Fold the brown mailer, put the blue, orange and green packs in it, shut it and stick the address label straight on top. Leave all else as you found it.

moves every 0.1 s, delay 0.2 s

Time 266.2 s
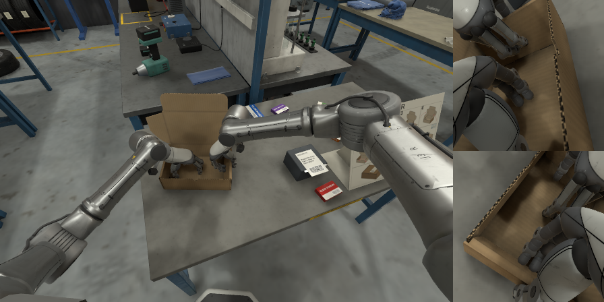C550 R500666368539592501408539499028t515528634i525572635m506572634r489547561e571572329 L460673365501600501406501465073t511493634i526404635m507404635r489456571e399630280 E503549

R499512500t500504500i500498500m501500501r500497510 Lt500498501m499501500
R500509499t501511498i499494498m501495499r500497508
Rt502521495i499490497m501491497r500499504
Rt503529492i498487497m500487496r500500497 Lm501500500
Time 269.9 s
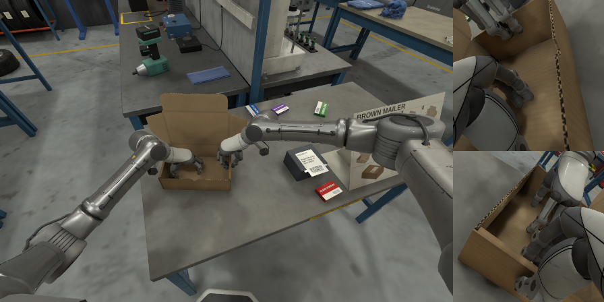C550 R502662368496600500400496498007t516538634i526562635m506561633r489547560e592579322 L459673364501600501406501465071t511494634i525406635m506406635r489455565e398630279 E503549

Rt496506498m500496499 Li500499500
Rt496507498 Lt500499500r500501502
Rt496508497i499497499
R500499500500500501500t497514495i499495498m500493496 Lr500500501
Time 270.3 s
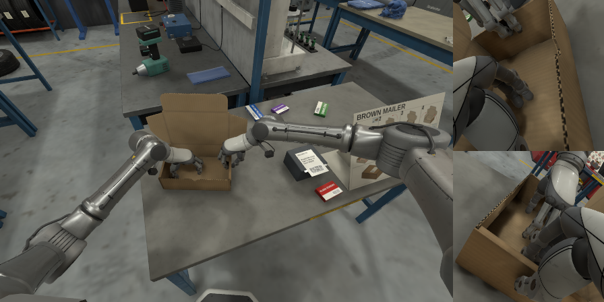C550 R502662368488599500401488498007t517538634i526562636m506561634r489547560e596584319 L459673364501600501406501465072t511494633i525405635m506406635r489456568e398630279 E503549

Rt497517494i499494498m500492496 Lr500500501
Rt497517494i499494498m499491495 Lt500500501
Rt497516494
R499501499t497516494
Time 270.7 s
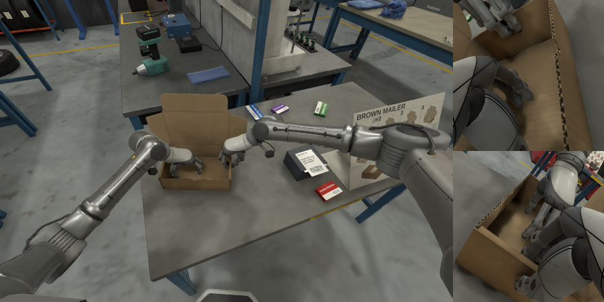C550 R502662368487599500401487498005t517539634i526561635m507560633r489547560e596584319 L459673364501600501406501465072t511494633i525405635m506406635r489457569e398630279 E503549

R500505499t497516494 Lm500498500
R500507499t496516494
R500510499t496516494m500491495 Lr500500501
R500513499t496516495
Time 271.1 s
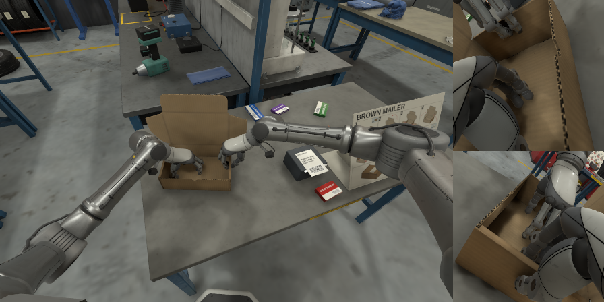C550 R502662368487599501401487498005t517539633i526560635m506560633r489547560e595584319 L459673365501600501406501465072t511494634i525405635m506406635r489457570e398630280 E503549

R500515499t496515495
R500515499t495515495
R500514499t495516494
R500511499t495516494
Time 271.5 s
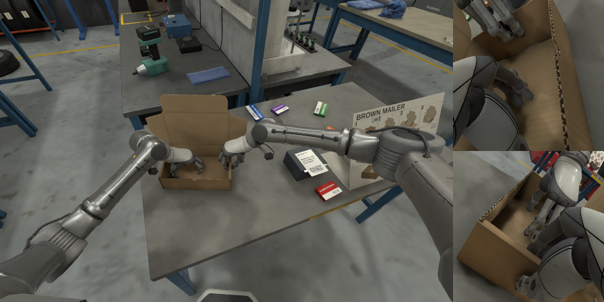C550 R502665368487599501401487498005t517539634i526560635m506560632r489547560e595586319 L459673365501600501406501465073t511494634i525405635m506405635r489457571e398630280 E503549

Rt502518494i498492497m500496500
Rt502518494
Rt502518494
R500511498t501515496i499493498
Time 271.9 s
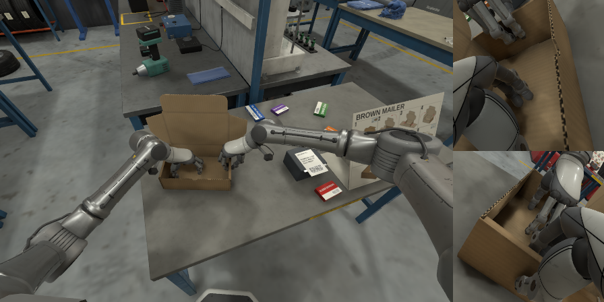C550 R502666369487599501401487498004t517539633i526560635m506560633r489547560e594587319 L459673365501600501406501465073t511494634i525405635m506405635r489457571e398630281 E503549

R500509498t500506498i499497499m500498499 L499508498
R500507498t500499500i500501500m500500499e497501501 L499509498
R500504498m500501500 L499510498
R500502498i500501500m500501500
R500500498t500500499i500501500m500501500 L499511497
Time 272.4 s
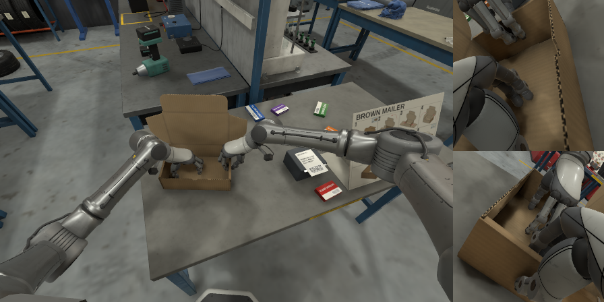C550 R502666369487599501401487498006t516538634i525560635m506560633r489547559e594587319 L459673365500600501406501465073t511494634i525405635m506405635r489457571e398630280 E503549

R500496499499501499500t500499500i500502500m500503500 L499512497
R499480500499502496500t499494500i500508500m500508500r500499502
R499460501499503492500t498490500i500511500m500511501r500499506
R497451502499507491500t499492500r500497507
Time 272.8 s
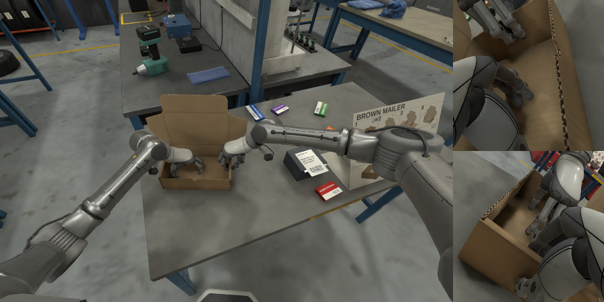C550 R502665368488599501401488499010t516536633i526562635m506562633r489546560e594586319 L459673365500600501406501465073t511494634i525405635m507405635r489457571e398630280 E503549

R496455501500511493500m500505501r500498507e504460509
R495463500500514496500m500502501r500499505e505469505
R494469500499516498500t500500501r500500504e505477502
R492474499499518499500
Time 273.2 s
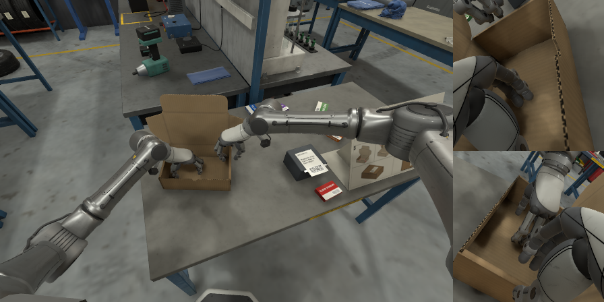C550 R501646369499600501401499511029t515528634i526573635m506573634r489544568e597567323 L460673365501600501406501465073t511494634i525405635m506405635r489457571e398630280 E503549

R491475498500518500500
R491475497500519500500
R491475498500519501500
R491475498500519501500
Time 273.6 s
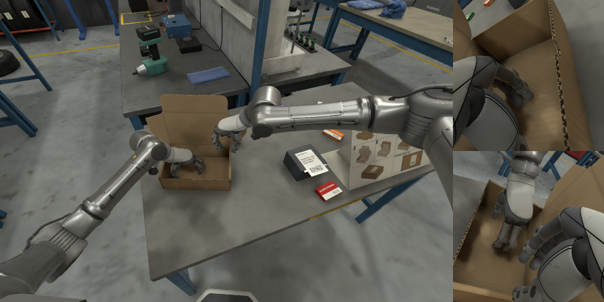C550 R498635368501600501406500535030t515528634i526573635m506574635r489544571e599564323 L459673365501600501406501465073t511494634i525405635m506405635r489457571e398630280 E503549

R491476498500519500500
R491476498500519500500
R491475499500519500500
R491475498500519500500e489493506
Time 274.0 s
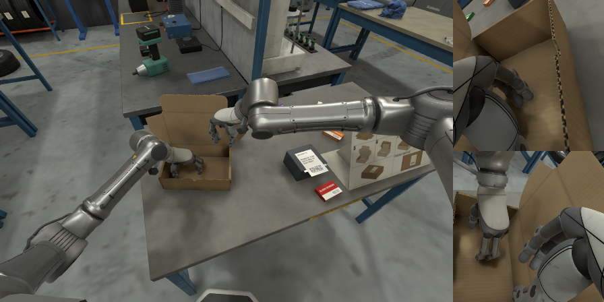C550 R495626367500600500417500556029t515528635i526573635m506574635r489544571e599565323 L459673365501600501406501465073t511494634i525405635m506405635r489457571e398630280 E503549

R491475498500518500500
R491476498500518500500
R491476499500519500500
R489476499500519499500
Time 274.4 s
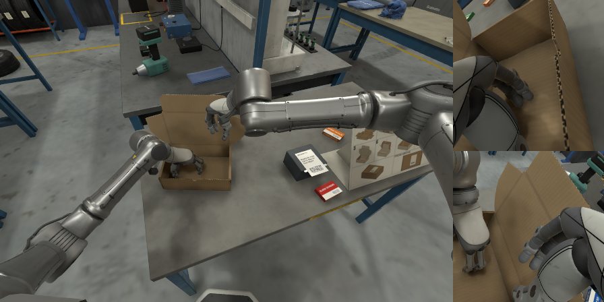C550 R492616367500600500435499576029t515528635i526573635m506574635r489544571e595562325 L459673365501600501406501465073t511494634i525405635m506405635r489457571e398630280 E503549

R489477500500519499500
R487478502500518499500
R486479504500518500500
R482482507500518500500e468486509
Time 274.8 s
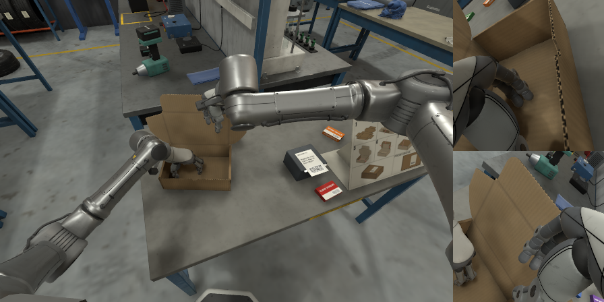C550 R488606366500600500458500591029t515528635i526573635m506574635r489544571e588559328 L459673365501600501406501465073t511494634i525405635m506405635r489457571e398630280 E503549

R479485510500519499500
R476486513500519499500
R475488514500518499500
R482492511500513500500
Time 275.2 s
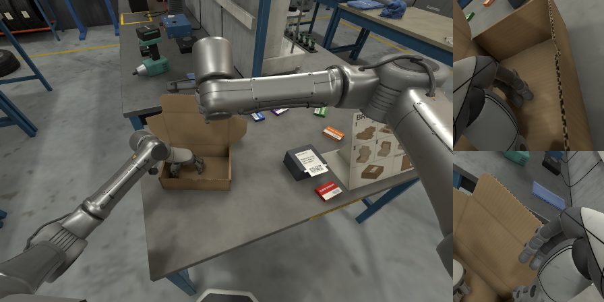C550 R482599369500600500483500599029t515528635i526573635m506574635r489544571e575554331 L459673365501600501406501465073t511494634i525405635m506405635r489457571e398630280 E503549

R492497505
R499500501
hold
hold
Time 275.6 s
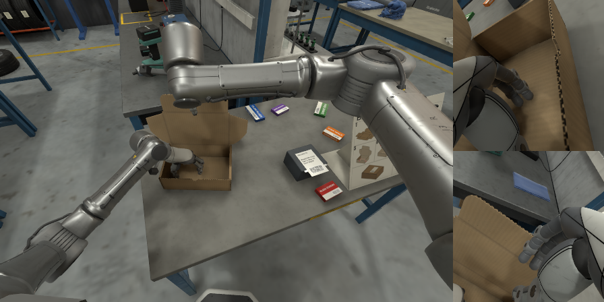C550 R475595373500600500502500600029t515528635i526573635m506574635r489544571e563551333 L460673365500600501406501465073t511494634i525405635m507405635r489457571e399630280 E503549

hold
hold
R501500501
hold
hold
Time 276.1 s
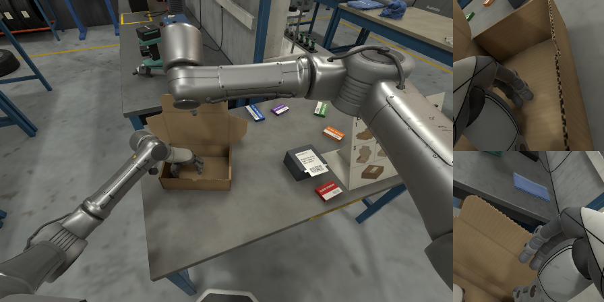C550 R475595373500600500501500600029t515528635i526573635m506574635r489544571e563551333 L460673365500600501406501465073t511494634i525405635m506405635r489457571e399630280 E503549

hold
Rt500501500i500503501
Rt502515499i501517501m501511503r500499504
Rt508542491i503551493m500530505r499504529
Rt513564476i503565480m499566494r495542557
Rt513562467i502557473m498576476r492600539
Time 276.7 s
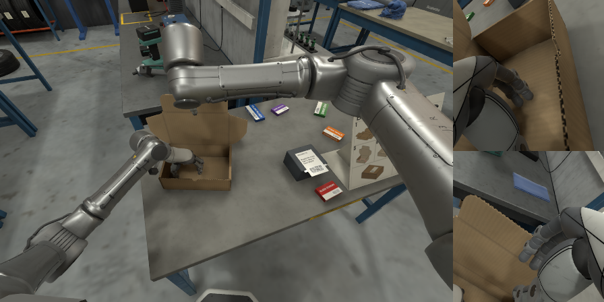C550 R475595373500600500501500600030t515530635i526578636m507575636r489543572e563551333 L460673365500600501406501465073t511494634i525405635m506405635r489457571e399630280 E503549

Rt509541472i500534476m498555475r493607505
Rt504517486i500516486m499526482r497573478
Ri500508492m499510490
Rt500502498m500506494r500507493
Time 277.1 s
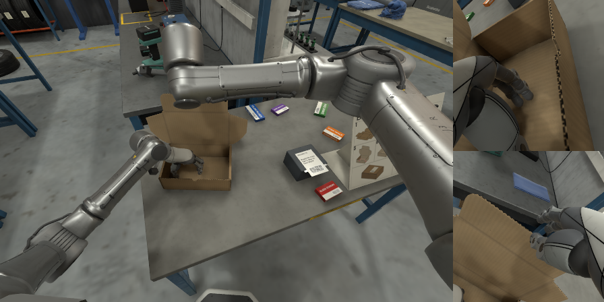C550 R475595373500600500501500600036t529599606i529647612m505655620r482630625e563551333 L460673365500600501406501465073t511494634i525405635m506405635r489457571e399630280 E503549

R500505500
R500515500
R500522498
R500519493
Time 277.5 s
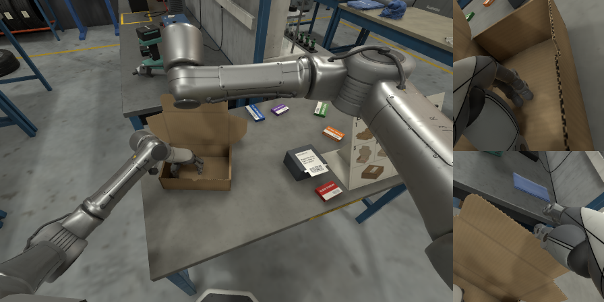C550 R475596373500600500501500600040t530604601i529655604m505666610r481656606e563552333 L460673365500600501406501465073t511494634i525405635m506405635r489457571e399630280 E503549

R500512488
R500505485e502501500
R500504486502500500500
R500507489507500499500
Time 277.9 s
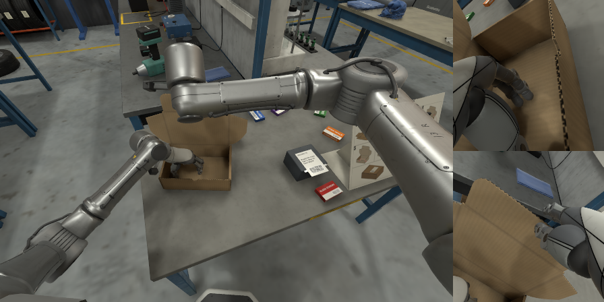C550 R475603371500600500501500600040t531605601i529655604m505666610r481656605e563557332 L460673365500600501406501465073t511494634i525405635m506405635r489457571e399630280 E503549

R500512492512500499500
R500516494516500500500
R500518495517500500500i500499501
R500519495517500499500
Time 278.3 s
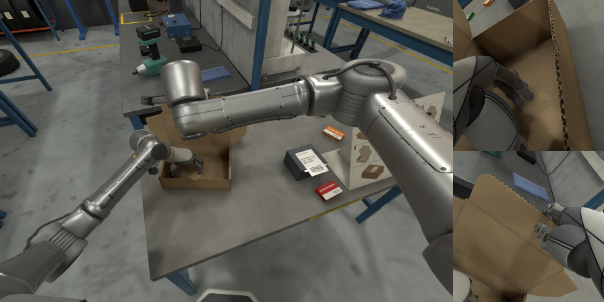C550 R475605366500600510501490600040t531605601i529656604m505666610r481656605e564558332 L460672365500600501406501465073t511494634i525405635m506405635r489457571e398630280 E503549

R500517493514500499500
R500514489508500500500e496509499
R500512487
R500512487i500497503m500500499r499498503
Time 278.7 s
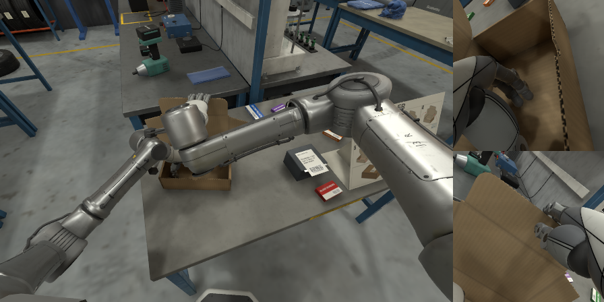C550 R475612365501594533501467594040t531605601i529656603m505666610r481657604e562564332 L460673365500600501406501465073t511494634i525405635m506405635r489457571e398630280 E503549

R500515487i500496504
R500517487i500496505m500499501r499496505
R500520487i500497505r500494507
R500521485i500496505m499498502
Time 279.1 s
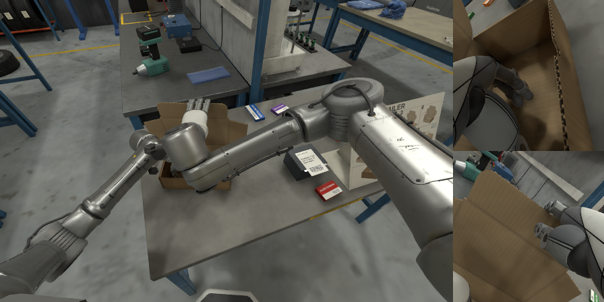C550 R475615360500593537501463593042t531605601i529658600m505667608r481660601e561567332 L460672365500600501406501465073t511494634i525405635m506405635r489457571e398630281 E503549

R500523485493500500500i499494508r500493508 L499512498
R500523487486500500500e502511497
R500521491479500500500i500492509m500495506e507506498
R501512498476500500500i500491510m500498504r501493508e510502499
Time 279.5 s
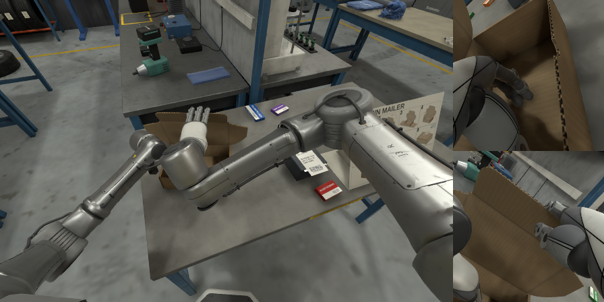C549 R474620353500593538502462593042t531605601i529659599m504667607r480660601e559573331 L459673366500600501406501465073t511494634i525405635m506405635r489457571e399630282 E503549

R501506502477500501500i500494506m500500501e511499500
R501506507481500501500m500501499
R500509512487500501500r501499502
R500512517492500500500r501500500
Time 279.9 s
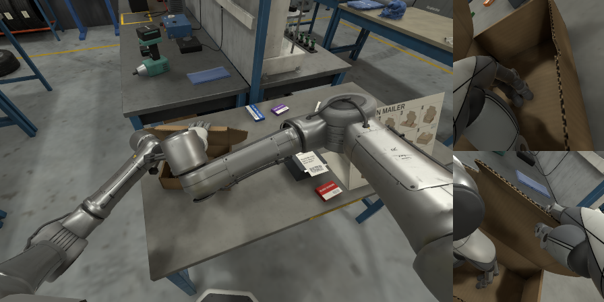C550 R474625350500599510502490599037t531605601i529652608m504665612r481653609e563573330 L460673365501600501406501465073t511494634i525405635m507405635r489457571e399630281 E503549

R501513519i500499501r500500501
R501512521r500501498
R501511522i500502499r499502497
R501510523i500504496r500501498
